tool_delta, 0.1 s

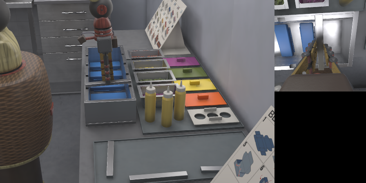R -108 610 1251, 6 100 1, 11 0 -99, 19. Base. Camera 749, 0 47 88, 100 -1 0

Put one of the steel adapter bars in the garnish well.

R500500506500500499491 B500500500
